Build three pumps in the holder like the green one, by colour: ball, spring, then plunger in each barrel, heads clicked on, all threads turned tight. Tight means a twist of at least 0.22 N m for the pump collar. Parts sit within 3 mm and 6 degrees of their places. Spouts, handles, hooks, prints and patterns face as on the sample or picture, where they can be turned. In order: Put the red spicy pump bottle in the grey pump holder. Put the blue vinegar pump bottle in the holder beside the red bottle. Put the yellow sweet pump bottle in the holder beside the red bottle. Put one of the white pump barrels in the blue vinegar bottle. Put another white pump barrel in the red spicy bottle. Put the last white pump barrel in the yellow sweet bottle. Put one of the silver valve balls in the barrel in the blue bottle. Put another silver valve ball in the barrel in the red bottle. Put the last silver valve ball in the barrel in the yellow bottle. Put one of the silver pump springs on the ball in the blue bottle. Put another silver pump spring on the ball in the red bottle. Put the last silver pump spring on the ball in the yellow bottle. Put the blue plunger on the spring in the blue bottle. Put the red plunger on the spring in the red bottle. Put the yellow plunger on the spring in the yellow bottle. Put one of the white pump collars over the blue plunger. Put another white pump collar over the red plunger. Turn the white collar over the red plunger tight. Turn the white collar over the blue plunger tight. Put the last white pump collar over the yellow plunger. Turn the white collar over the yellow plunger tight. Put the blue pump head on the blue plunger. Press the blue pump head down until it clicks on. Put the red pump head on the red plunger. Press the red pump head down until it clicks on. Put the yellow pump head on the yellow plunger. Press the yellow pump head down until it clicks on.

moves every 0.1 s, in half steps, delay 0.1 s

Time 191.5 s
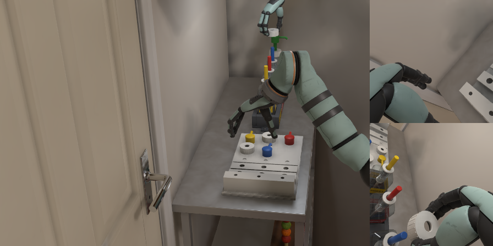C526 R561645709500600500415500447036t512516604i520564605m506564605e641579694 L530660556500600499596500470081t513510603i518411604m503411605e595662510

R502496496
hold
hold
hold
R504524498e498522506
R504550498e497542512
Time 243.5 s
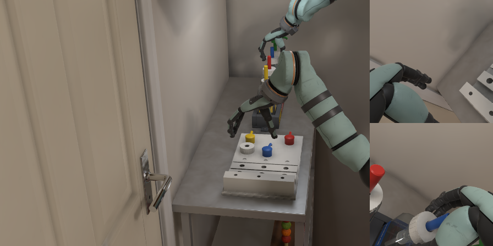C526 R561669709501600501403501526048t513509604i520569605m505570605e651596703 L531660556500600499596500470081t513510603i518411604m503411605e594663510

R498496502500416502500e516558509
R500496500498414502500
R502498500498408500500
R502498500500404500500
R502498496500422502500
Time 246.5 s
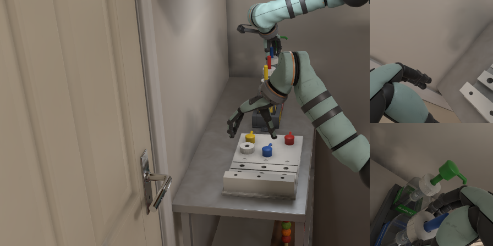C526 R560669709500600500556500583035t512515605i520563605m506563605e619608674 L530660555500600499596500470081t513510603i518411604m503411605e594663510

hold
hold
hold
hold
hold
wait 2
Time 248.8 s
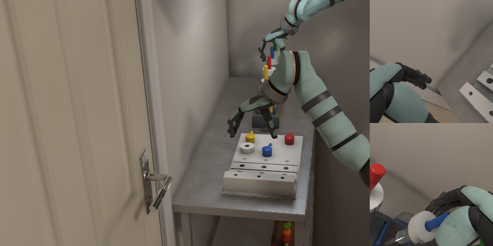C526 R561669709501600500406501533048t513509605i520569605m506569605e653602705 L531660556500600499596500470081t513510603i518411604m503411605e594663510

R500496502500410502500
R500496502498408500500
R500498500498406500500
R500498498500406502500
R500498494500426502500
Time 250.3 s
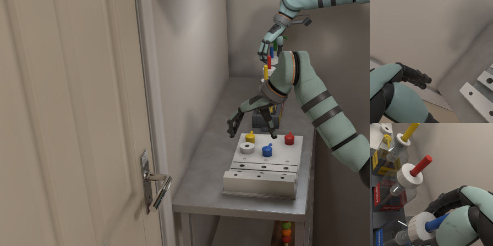C526 R561669709501600501403502477036t513516604i520564605m505564605e652612703 L531660556500600499596500470081t513510603i518411604m503411605e594663510

R502498496500592502500t502515497
R502498496500590502500
R502498498500590500500
R502498500500592502500e471480486
R502498500500598502500
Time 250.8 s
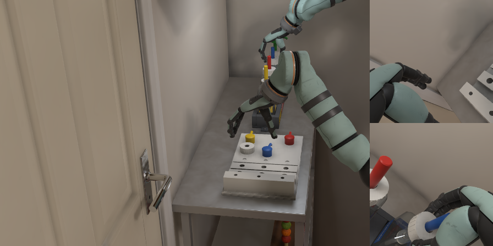C526 R561670709500600500420500560035t512516604i520563605m506564605e652601704 L530660556500600499596500470081t513510603i518411604m503411605e594663510

R502498500500604500500
R502498500500606498500
R502498500502604498500e421504443
R502498498502604498500
R502498498500602498500
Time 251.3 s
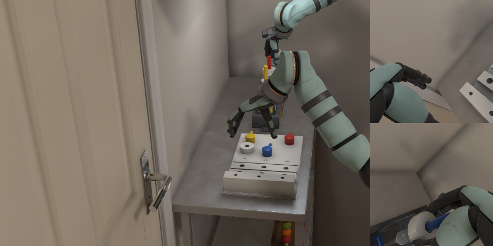C526 R561670709499600500496500600035t513515604i520563605m506563605e634601692 L530660556500600499596500470081t513510603i518411604m503411605e594662510

R502498496500596498500
R502498496500588498500
R504496496500558500500
hold
hold
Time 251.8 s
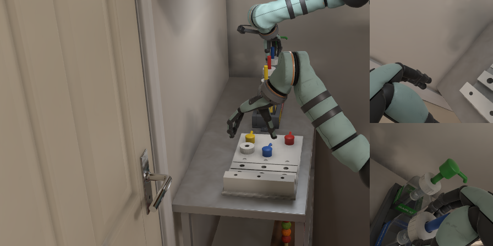C526 R561670709500600500556500583035t513515604i520563605m506563605e620608675 L530660556500600499596500470081t513510603i518411604m503411605e594662510

hold
hold
hold
hold
hold
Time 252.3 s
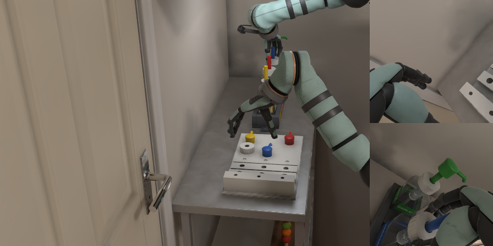C526 R561670709500600500555500583035t513515604i520563605m506563605e620608675 L530660556500600499596500470081t513510603i518411604m503411605e594662510

R506496498
hold
R506496500500502500500
hold
R504496498500500500500t501508499i499496499m500496499
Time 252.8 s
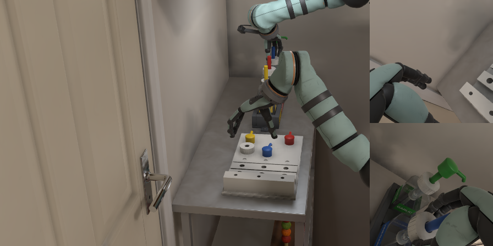C526 R561670709500600500556500583035t513515604i520563605m506563605e620608675 L530660556500600499596500470081t513510603i518411604m503411605e594662510

R504496498500498500500t501500500i500499500m500499500
R504496498500496500500t500499500i500501500m500501500
R504496498500494500500t500499500i500502500m500502500
R504496500500482500500t500499500i500503500m500503500
R504496500500464500500t500498500i500503500m500503500
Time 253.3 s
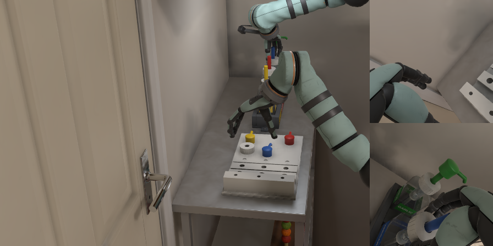C526 R561670709500600500549500587040t513513604i520565605m506566605e622607678 L530660556500600499596500470081t513510603i518411604m503411605e594662510

R504496500500442500500t500496500i500504500m500504500
R504496500500420500500
R504496500500408502500e562474566
R504496500498406502500
R504496500498406500500
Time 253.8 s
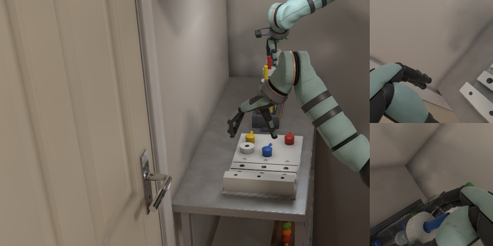C526 R561669709500600500468500595048t513509604i520569605m506570605e637600695 L531660556500600499596500470081t513510603i518411604m503411605e594663510

R502498500500404500500
R500498500500404500500
R500496500498404500500
R502496500498406502500
R502496500498410502500
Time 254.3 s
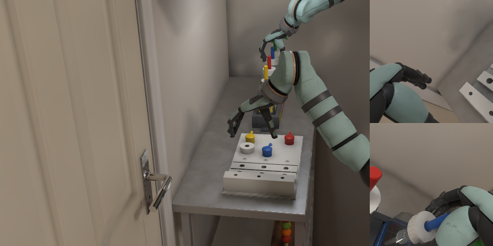C526 R561670709501600500406501533048t513509604i520569605m506570605e653602704 L530660556500600499596500470081t513510603i518411604m503411605e594663510

R500496502500412502500
R500496502500410502500e498556498
R500498500498408500500
R502500500498404500500
R500498496500414502500
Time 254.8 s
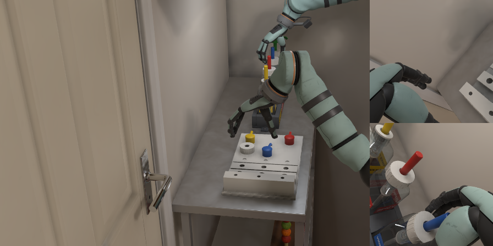C526 R561669709501600500410501456048t513509604i520569605m506570605e650614702 L531660556500600499596500470081t513510603i518411604m503411605e594663510

R500496494500442502500
R502496496502468500500t500506500i500495500m500496500
R504496496502486500500m500490500
Ri500495500m500495500
Rt500504500i500495500m500495500
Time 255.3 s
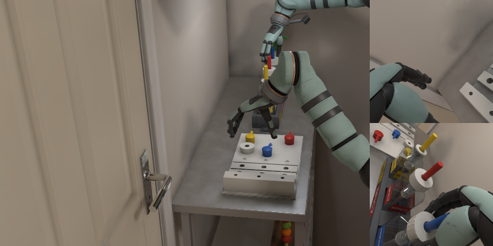C526 R561669709500600500428500431038t513513605i520564605m506564605e641616696 L531660556500600499596500470081t513510603i518411604m503411605e594663510

R502498500500506500500t500499500i500495500m500501500
R502498500500520498500t500504500i499499500m500498500
R502498498502544498500t500510499i499498500m500495499
R504498498502574500500t501515497i499496499m499493498e562474542
R506498500500594502500t502514497i499494499
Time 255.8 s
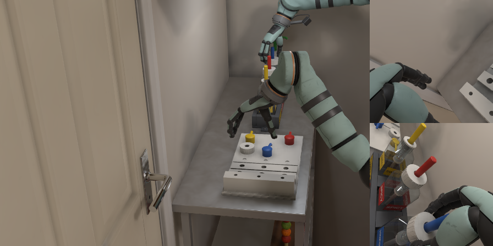C526 R561670709501600501409501459036t512515605i520563605m506563605e650613702 L530660556500600499596500470081t513510603i518411604m503411605e594663510

R504498498500594502500t502514497i499493499m500493498
R502498496500590502500
R502498496498590500500
R502498498498590500500
R502498498500594500500
